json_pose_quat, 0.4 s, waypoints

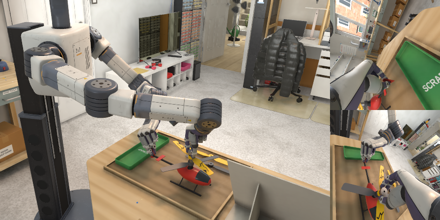R 637 -295 964, 0 -1 -100, -30 95 -1, 20, tips 15 29 125, 25 63 126, 6 64 125, -10 43 56, -22 42 51. L 483 -217 893, 39 -32 -86, 47 88 -11, 0, tips 16 -41 124, 16 -53 125, 6 -45 63, -10 -43 56, -22 -42 51. Base. Camera 669 -1157 1521, -14 90 -42, 99 16 3
{"right": {"position": [0.637, -0.295, 0.964], "rotation": [0.000, 0.151, -0.988, 0.003], "gripper": 0.020, "thumb": [0.015, 0.029, 0.125], "index": [0.025, 0.063, 0.126], "middle": [0.006, 0.064, 0.125], "ring": [-0.010, 0.043, 0.056], "little": [-0.022, 0.042, 0.051]}, "left": {"position": [0.483, -0.217, 0.893], "rotation": [0.234, 0.220, 0.940, -0.114], "gripper": 0.000, "thumb": [0.016, -0.041, 0.124], "index": [0.016, -0.053, 0.125], "middle": [0.006, -0.045, 0.063], "ring": [-0.010, -0.043, 0.056], "little": [-0.022, -0.042, 0.051]}, "base": [0.000, 0.000, 0.000]}

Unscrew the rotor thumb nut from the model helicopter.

{"right": {"position": [0.637, -0.294, 0.963], "rotation": [0.001, -0.200, -0.980, 0.003], "gripper": 0.031, "thumb": [0.015, 0.023, 0.125], "index": [0.024, 0.071, 0.125], "middle": [0.006, 0.069, 0.125], "ring": [-0.010, 0.041, 0.060], "little": [-0.021, 0.039, 0.055]}, "left": {"position": [0.482, -0.217, 0.893], "thumb": [0.020, -0.052, 0.120], "index": [0.019, -0.040, 0.121], "little": [-0.021, -0.042, 0.051]}}
